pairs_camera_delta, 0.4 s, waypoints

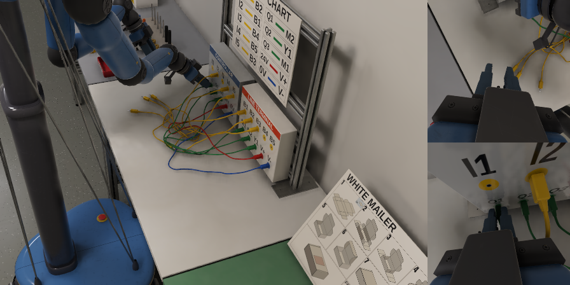R -32 -237 1981, 62 39 68, 37 61 -70, 11. L -240 -346 1974, 45 74 50, -20 63 -75, 26. Base. Camera 1182, 5 -76 -65

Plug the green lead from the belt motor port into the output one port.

R: position x=+13 y=-2 z=+4 rotation rx=+0.2 ry=+0.0 rz=-0.1 grip=-11 | L: position x=+1 y=+0 z=+1 rotation rx=+0.0 ry=+0.0 rz=+0.0 | base forward=+0 left=+0 turn_left=+0.0
